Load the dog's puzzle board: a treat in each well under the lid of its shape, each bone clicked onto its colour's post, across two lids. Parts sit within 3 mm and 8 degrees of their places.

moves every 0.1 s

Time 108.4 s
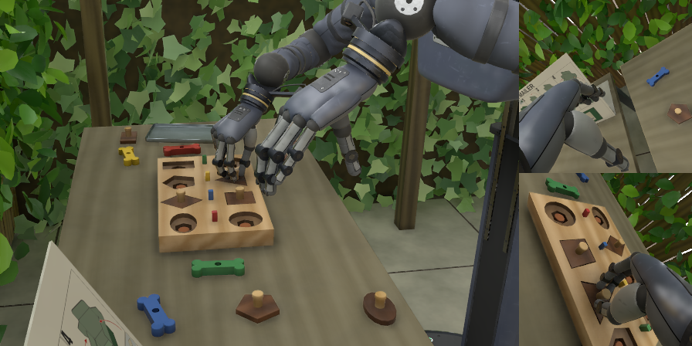C524 R490635560495600498431495428016t515532624i524562625m505563625r490542558l479540553e536593655 L517580434500600500595500532096t515512623i521394624m504394625r487393622l472396602e617548422

R500488500m501500500r500499504l500500504e495493502
R503482506500499500500t500494500i500506500m501506500l500500503
R507479515500496500500r500500502l500500502
R512482527500494500500
R516489538500491500500r500500502l500500502
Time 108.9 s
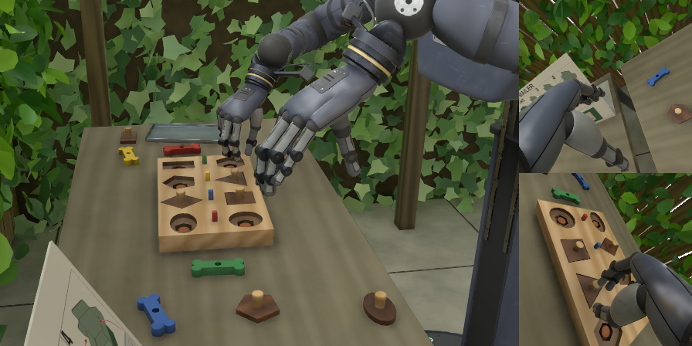C524 R494626568494600497436494424027t515526624i524568625m506568625r490541563l478539557e536584663 L517580434500600500595500532096t515512623i521394624m504394625r487393622l472396602e617548422

R519496545500490500500r500500502
R519499546500489500500l500500502
R520501545500489500500r500500502
R519501545500489500500
R518503543501489499500
